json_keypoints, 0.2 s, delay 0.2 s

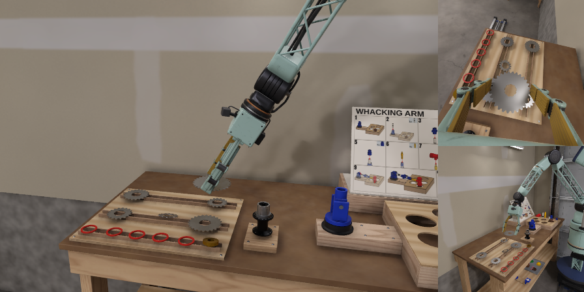R 520 734 128, -3 51 -86, 100 9 2, 114. Base. Camera -468 508 519, 94 19 -27, 20 -98 1
{"arm": {"points": [523.1, 672.3, 230.8, 453.4, 728.2, 126.4, 586.5, 740.0, 129.5]}, "base": [0.0, 0.0, 0.000]}

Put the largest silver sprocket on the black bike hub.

{"arm": {"points": [495.8, 609.9, 248.2, 422.5, 655.3, 144.2, 543.7, 681.6, 144.2]}}
